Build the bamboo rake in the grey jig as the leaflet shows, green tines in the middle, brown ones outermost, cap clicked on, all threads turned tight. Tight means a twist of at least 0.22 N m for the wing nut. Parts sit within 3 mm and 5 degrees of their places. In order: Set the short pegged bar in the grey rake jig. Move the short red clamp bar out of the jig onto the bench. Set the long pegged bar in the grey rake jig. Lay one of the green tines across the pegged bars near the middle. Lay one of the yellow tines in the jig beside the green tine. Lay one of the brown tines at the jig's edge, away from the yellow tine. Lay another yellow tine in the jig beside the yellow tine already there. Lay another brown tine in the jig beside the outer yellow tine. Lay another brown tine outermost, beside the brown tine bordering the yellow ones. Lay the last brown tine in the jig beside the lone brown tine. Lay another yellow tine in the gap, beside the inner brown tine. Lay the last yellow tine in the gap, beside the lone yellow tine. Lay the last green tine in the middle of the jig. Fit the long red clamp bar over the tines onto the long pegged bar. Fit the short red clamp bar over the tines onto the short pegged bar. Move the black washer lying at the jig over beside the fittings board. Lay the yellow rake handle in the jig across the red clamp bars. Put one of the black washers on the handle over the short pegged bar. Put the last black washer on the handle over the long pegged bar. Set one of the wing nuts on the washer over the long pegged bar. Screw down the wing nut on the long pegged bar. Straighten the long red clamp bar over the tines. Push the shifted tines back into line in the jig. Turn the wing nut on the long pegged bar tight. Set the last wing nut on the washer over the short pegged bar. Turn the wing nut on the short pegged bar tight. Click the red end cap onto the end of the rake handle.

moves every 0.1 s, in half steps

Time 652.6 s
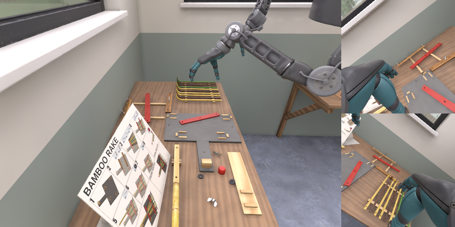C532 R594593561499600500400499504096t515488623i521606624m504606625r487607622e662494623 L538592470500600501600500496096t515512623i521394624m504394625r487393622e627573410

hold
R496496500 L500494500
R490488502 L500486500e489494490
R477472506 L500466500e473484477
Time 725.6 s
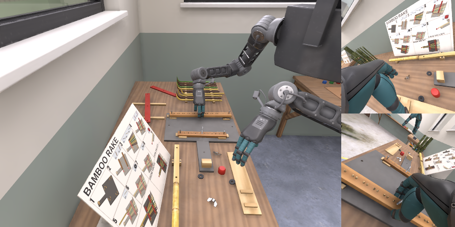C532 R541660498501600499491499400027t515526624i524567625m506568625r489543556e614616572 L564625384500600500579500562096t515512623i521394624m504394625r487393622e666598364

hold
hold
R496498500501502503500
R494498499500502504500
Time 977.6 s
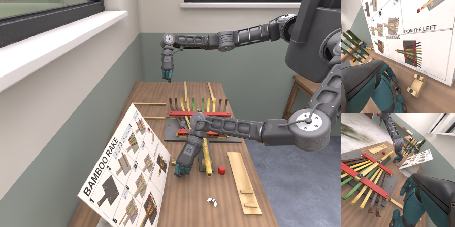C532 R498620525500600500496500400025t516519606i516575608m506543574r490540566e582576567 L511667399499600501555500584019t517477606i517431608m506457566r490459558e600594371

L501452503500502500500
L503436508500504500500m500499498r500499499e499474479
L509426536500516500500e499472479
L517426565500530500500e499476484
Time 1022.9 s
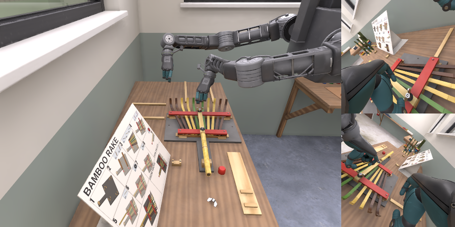C532 R498621525500600500496500400025t516519606i516575608m506543574r490540566e582576567 L541641498499600500549500587027t516483607i516426608m507456574r490460566e574575434

L500548500t501489499i501511500e515540505
L500532500t501491499i501505500e511526501
L500518500t501494500i500504500e506516501
Lt500496500i500502500
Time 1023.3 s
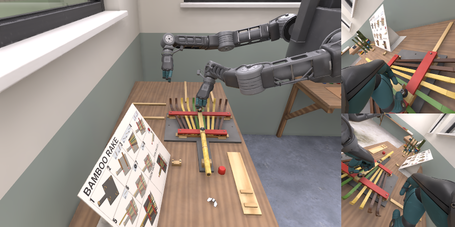C532 R498621525500600500496500400025t516519606i516575608m506543574r490540566e582576567 L541649498499600500549500587010t517471606i518436608m507456574r490460566e576581434

Lt500505500i501503499m500500499
Lt500502500i500501500m499500500
Lt500500499i500502499
L498498499500498500500t500497500i499499500
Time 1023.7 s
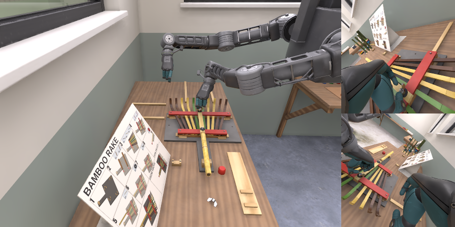C532 R498620525500600500496500400025t516519606i516575608m506543574r490540566e582576567 L541649498499600500549500587010t517472606i518438607m506456574r490460566e577581435

Lt500498499i500503499
L499506502t501494498i501506498m501500497r500500497
L500516500t500499500i500501500m501500500r500501500
L500524500i499497501m500500501r500500501
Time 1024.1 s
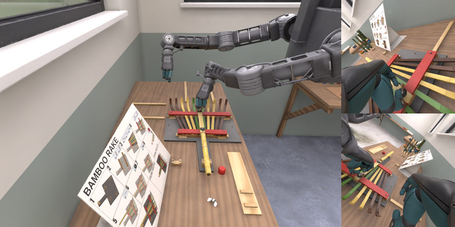C532 R498620525500600500496500400025t516519606i516575608m506543574r490540566e582576567 L540650498499600500548500588003t518467605i518441606m507456572r490460564e577582435

L500524500500502500500
L500516500500518500500e504516488
L500508500501538498500e498512468
L499504497500564500500e489494447
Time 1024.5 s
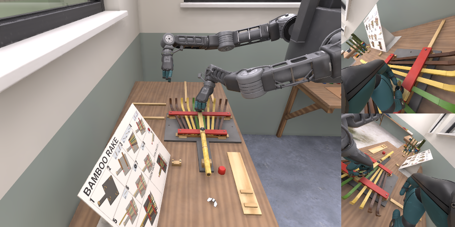C532 R498621525500600500496500400025t516519606i516575608m506543574r490540566e582576567 L540654498500600501559499581007t517469606i518437608m506456574r490460566e577584433

L499500497500584500500
L498500499500598500500
L498500499501604498500e482458417
L498500499503606499500
